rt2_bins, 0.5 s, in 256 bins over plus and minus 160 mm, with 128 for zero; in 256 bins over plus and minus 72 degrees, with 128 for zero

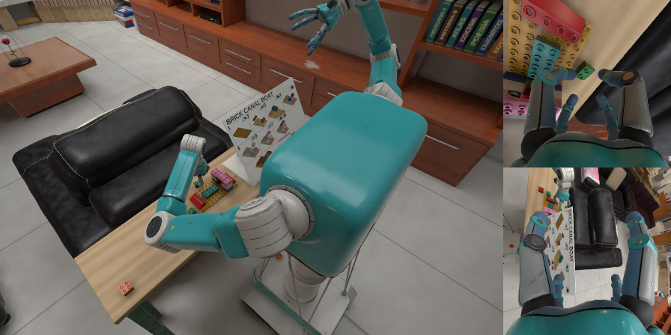R 355 -306 504, 48 69 -54, 82 -58 0, 126, tips 0 -73 123, 72 0 123, 0 72 123, -72 0 123. L 495 134 69, 25 -5 -97, 30 95 3, 47, tips 0 30 123, 30 0 123, 0 -30 123, -30 0 123. Base. Camera -119 489 858, 45 -50 -74, -76 -65 -2

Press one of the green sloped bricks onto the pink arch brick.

0 128 128 128 128 128 128 0 128 128 128 128 128 128 128 128 128 128 128 128 138 124 108 146 156 132 160 128 128 128 128 128 128 128 128 128 128 128 128 128 128 128
